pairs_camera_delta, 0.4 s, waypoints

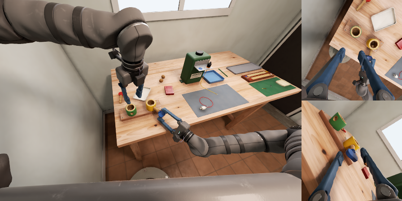R 71 86 607, -66 -54 52, 30 -83 -48, 56. L -77 -16 443, -13 56 82, 76 -48 45, 42. Camera 573, 0 -65 -76

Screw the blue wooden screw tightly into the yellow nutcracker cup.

R: position x=+0 y=+1 z=+1 rotation rx=+16.7 ry=+13.8 rz=-13.2 grip=-40 | L: position x=-1 y=-1 z=+0 rotation rx=+0.0 ry=+0.2 rz=-0.3
